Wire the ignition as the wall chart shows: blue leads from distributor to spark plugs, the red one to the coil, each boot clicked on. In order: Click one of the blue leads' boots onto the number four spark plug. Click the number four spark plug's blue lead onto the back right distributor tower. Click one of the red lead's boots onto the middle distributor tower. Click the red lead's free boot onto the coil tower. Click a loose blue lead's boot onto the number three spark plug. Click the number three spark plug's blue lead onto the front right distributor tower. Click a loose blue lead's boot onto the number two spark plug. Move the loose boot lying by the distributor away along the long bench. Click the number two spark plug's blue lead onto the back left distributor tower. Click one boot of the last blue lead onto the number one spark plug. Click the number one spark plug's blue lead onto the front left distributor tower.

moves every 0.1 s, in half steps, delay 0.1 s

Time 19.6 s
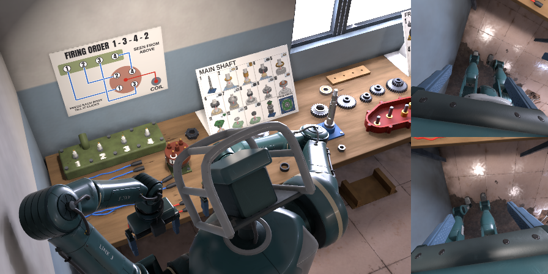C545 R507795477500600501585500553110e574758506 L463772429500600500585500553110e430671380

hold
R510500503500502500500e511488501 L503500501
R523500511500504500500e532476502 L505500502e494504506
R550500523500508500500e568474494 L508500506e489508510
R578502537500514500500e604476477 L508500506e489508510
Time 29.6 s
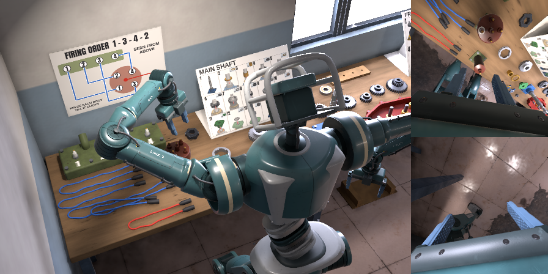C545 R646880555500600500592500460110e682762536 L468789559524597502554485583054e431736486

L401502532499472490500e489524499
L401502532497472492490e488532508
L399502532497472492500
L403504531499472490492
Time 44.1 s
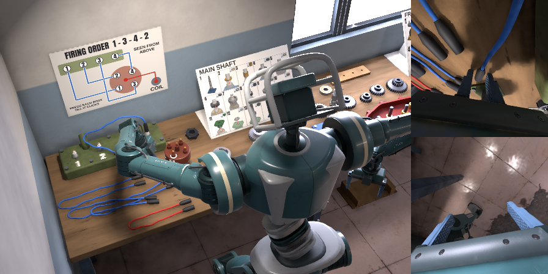C545 R646880555500600500592500460110e682762536 L445860573541590487529500596027e435783512

L500502500
hold
hold
L500500500500500500474
hold
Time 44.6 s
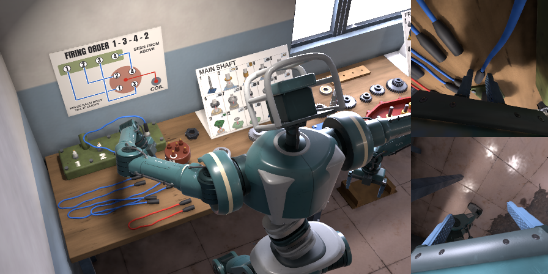C545 R646880555500600500592500460110e682762536 L445861573540591487529500596023e435783512

hold
hold
hold
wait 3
L500486500
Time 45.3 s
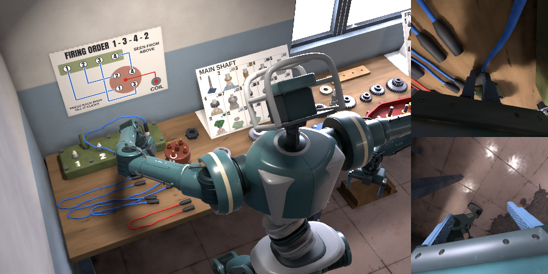C545 R646880555500600500592500460110e682762536 L445861573540591487529500596016e435783512

L500466500499500504500
L501438502501496516500
L503416503505494528500
L504400505507494538500
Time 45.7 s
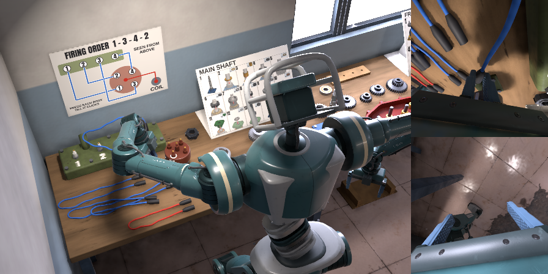C545 R646880555500600500592500460110e682762536 L445849574530595490527502596016e431774507

L504394505505492547500
L506394506507492551500
L513394508507490552500e509426508
L525400512507490552500
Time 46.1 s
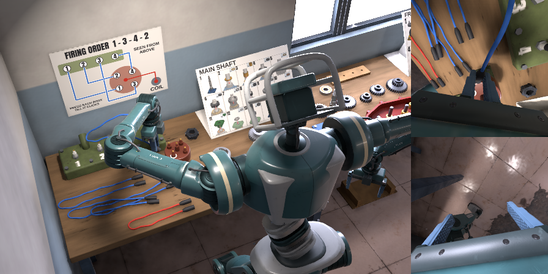C545 R646880555500600500592500460110e682762536 L447826574494600496520505598016e430759505

L540408518505490553500
L558430522505492551500
L575452527507492551500
L585478532509492550500
